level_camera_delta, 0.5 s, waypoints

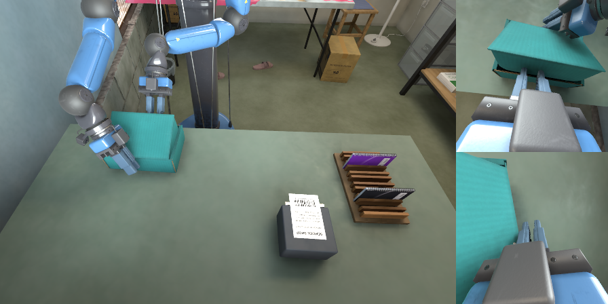R -275 557 362, 44 82 -36, -6 -37 -93, 12. L -232 519 538, -4 67 -74, -100 0 6, 22. Base. Camera 1455, 1 80 60, 100 -1 0

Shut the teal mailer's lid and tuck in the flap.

R500520501500499499501 L500504499500500500500 B500500500
